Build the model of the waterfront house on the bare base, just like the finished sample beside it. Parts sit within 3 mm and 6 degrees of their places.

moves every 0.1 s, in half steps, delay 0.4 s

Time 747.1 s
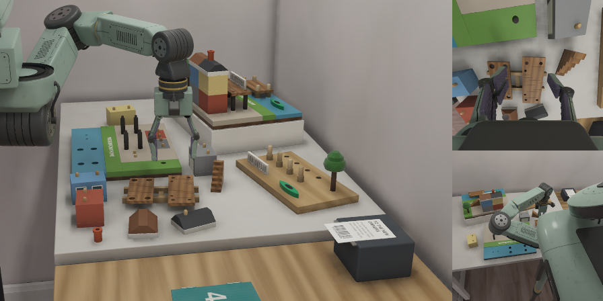C521 R472637606500600500600500508075e407577669

R500520500
hold
R500500500
hold
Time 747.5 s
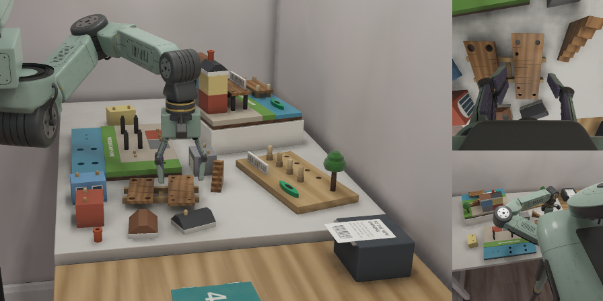C521 R474645599500600500600500508075e417583669

hold
R500508500498502501500
R500516500
R500520500500502500500
R500516500
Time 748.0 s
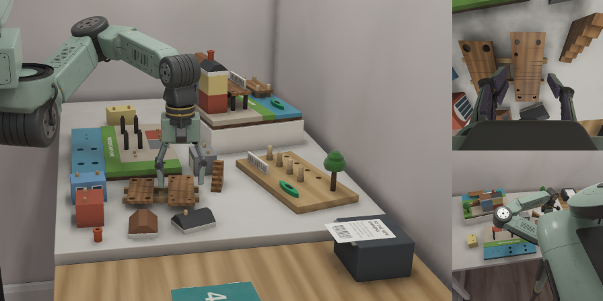C521 R474646599500600500600500508075e417583669

R500510500
hold
hold
R500500500500500500475
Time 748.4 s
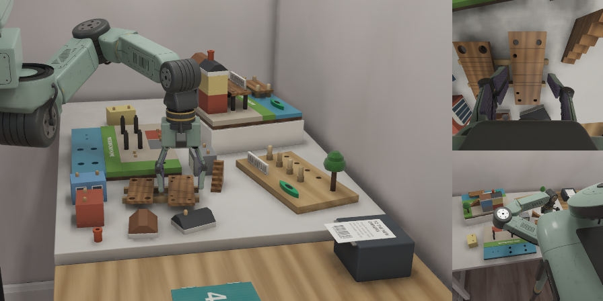C521 R474650599500600500600500506075e417585669

hold
hold
hold
hold
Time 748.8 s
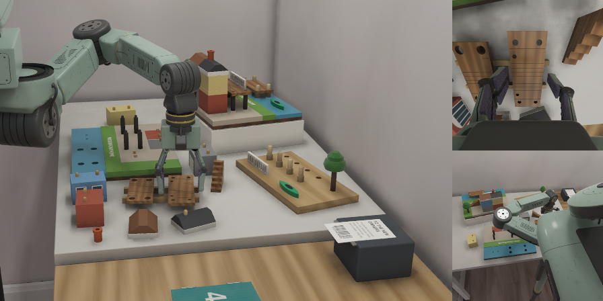C521 R474650599500600500600500506075e417585669

hold
hold
hold
R500498500500500500490
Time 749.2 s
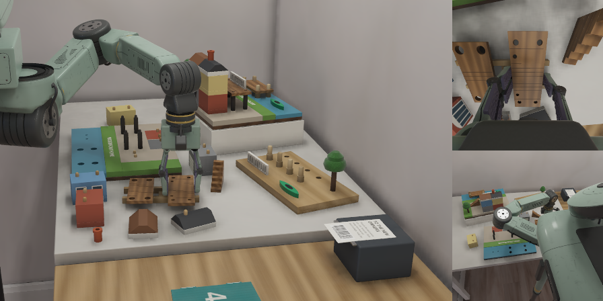C521 R474650599500600500600500506057e417585669

R500488500
R498478504
R492470518
R483464536500498500500
R470464560500496500500
R462466581501494502500
